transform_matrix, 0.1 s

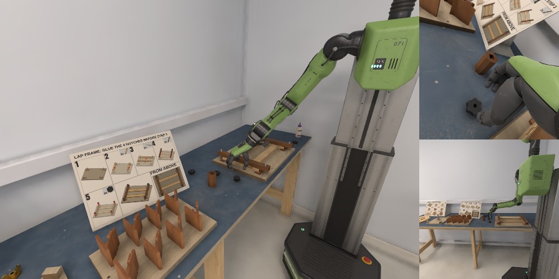R 413 -444 79, 0 -4 -100, 68 -73 3, 49, tips 15 15 124, 24 78 125, 6 79 125, -10 40 66. Base. Camera 1120 -4 567, -70 -61 -37, -65 76 -3
matrix: 0.730 0.683 0.005 0.413 0.683 -0.730 -0.037 -0.444 -0.022 0.030 -0.999 0.079; gripper: 0.049; thumb: 0.015 0.015 0.124; index: 0.024 0.078 0.125; middle: 0.006 0.079 0.125; ring: -0.010 0.040 0.066
base: 0.000 0.000 0.000

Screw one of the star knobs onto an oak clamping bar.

matrix: 0.792 0.610 -0.005 0.416 0.610 -0.792 -0.001 -0.445 -0.004 -0.002 -1.000 0.074; index: 0.024 0.079 0.125; ring: -0.010 0.040 0.065
